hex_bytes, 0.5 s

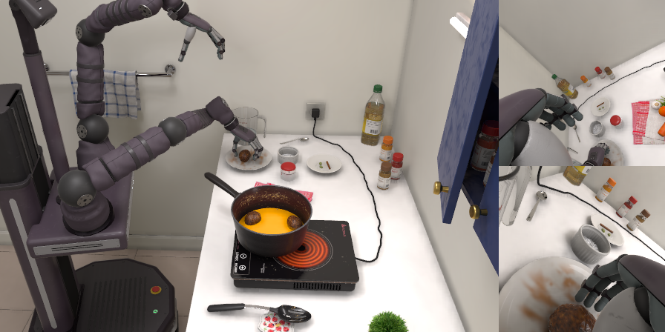R -21 1085 1769, 0 100 0, 99 0 -13, 64, tips 15 1 140, 21 79 140, 4 81 141, -12 82 136, -27 86 121. L -168 577 1573, 0 100 0, -97 0 -24, 114, tips 15 24 137, 21 -109 141, 4 -109 141, -13 -110 136, -28 -111 118. Camera 1118, 0 54 84, 100 1 0

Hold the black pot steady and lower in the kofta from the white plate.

80080080080080080093C7FB84B8007FF7A68008017988008007998018017AD7FF800800800800800800000800800800800800800800800800800800800800800800
